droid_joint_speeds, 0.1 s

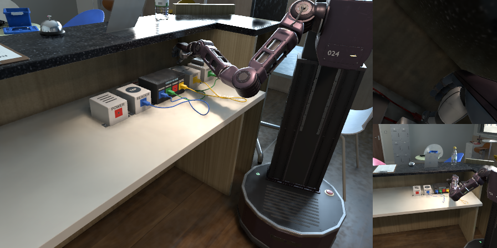R joints 43 20 105 111 -37 -37 -11, 23 -663 872, -29 -49 -82, -46 -68 57, 27, tips 12 19 104, 18 59 105, 3 59 105, -10 59 102, -23 61 91. Torso joints 602. Base. Camera 1190 -187 1257, -81 -29 -51, -35 93 4

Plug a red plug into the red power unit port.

[-0.67, 0.14, 0.20, -0.38, 0.61, 0.25, 0.02, 0.66, 0.000, 0.000, 0.000, 0.000, 0.000, 0.000, 0.000, 0.000, 0.000, 0.000, 0.000, 0.000, 0.000, 0.000, 0.000, 0.000, 0.000, 0.000, 0.00]
